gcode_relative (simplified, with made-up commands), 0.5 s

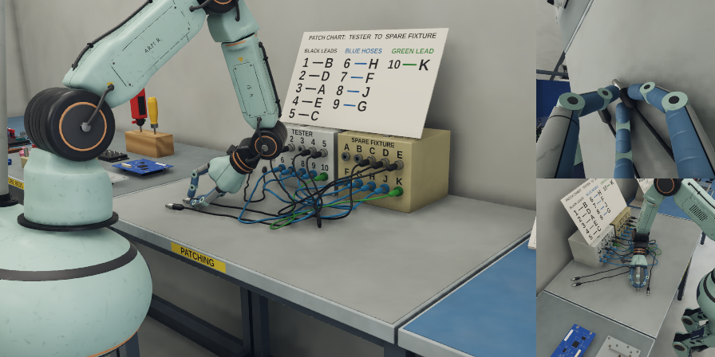R 341 147 15, -29 73 -62, 23 -57 -79, 14, tips 0 -17 147, 14 4 146, -14 4 146. Base. Camera -468 -923 415, 68 69 -26, 70 -71 -4

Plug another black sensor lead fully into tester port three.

G91 G1 X0.0 Y0.0 Z0.0 A0.0 B0.0 C0.0 S0.0
M100 (thumb) 0.0 4.7 -1.7
M100 (index) -2.5 1.1 -2.6
M100 (middle) 4.1 0.5 -4.5
